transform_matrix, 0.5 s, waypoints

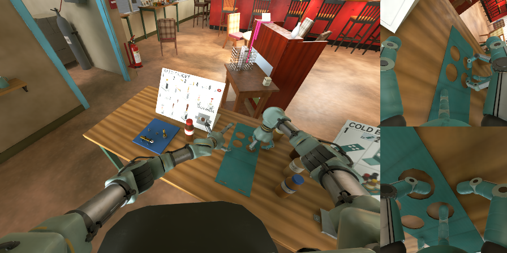R 568 -418 850, 0 0 -100, -100 -1 0, 47, tips 0 -32 132, 28 16 133, -27 16 132. L 606 -224 908, 63 -61 -49, 25 -44 87, 142, tips 0 82 147, 71 -41 147, -71 -39 147. Base. Camera 107 -8 1534, 68 -4 -73, -6 -100 0
right matrix: 0.006 -1.000 -0.001 0.568 -1.000 -0.006 -0.003 -0.418 0.003 0.001 -1.000 0.850; gripper: 0.047; thumb: 0.000 -0.032 0.132; index: 0.028 0.016 0.133; middle: -0.027 0.016 0.132
left matrix: 0.739 0.248 0.627 0.606 0.663 -0.435 -0.609 -0.224 0.122 0.865 -0.486 0.908; gripper: 0.142; thumb: 0.000 0.082 0.147; index: 0.071 -0.041 0.147; middle: -0.071 -0.039 0.147
base: 0.000 0.000 0.000

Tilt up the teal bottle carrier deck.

right matrix: 0.005 -1.000 0.001 0.568 -1.000 -0.005 -0.004 -0.418 0.004 -0.001 -1.000 0.845; gripper: 0.048; index: 0.027 0.016 0.133; middle: -0.027 0.016 0.133
left matrix: 0.738 0.247 0.628 0.605 0.663 -0.438 -0.607 -0.224 0.125 0.864 -0.487 0.902; middle: -0.071 -0.044 0.146
